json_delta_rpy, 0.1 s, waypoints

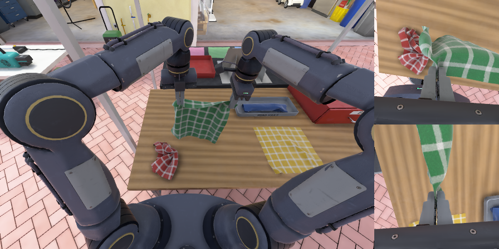R 449 -177 313, 3 7 -100, 100 -3 2, 2. L 446 26 336, -1 0 -100, 10 -99 0, 2. Base. Head 0 52. Camera 48 -1 693, 62 0 -78, 0 -100 0

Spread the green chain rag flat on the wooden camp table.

{"right": {"position": {"x": -1.9, "y": -1.1, "z": 8.0}, "rotation": {"roll": -2.6, "pitch": 1.0, "yaw": 1.2}, "grip": 0.00}, "left": {"position": {"x": -1.6, "y": 0.5, "z": -4.9}, "rotation": {"roll": 0.0, "pitch": 0.0, "yaw": -3.4}, "grip": 0.00}, "base": {"forward": 0.0, "left": 0.5, "turn_left": 0.0}, "head": {"pan": 0.3, "tilt": -0.1}}
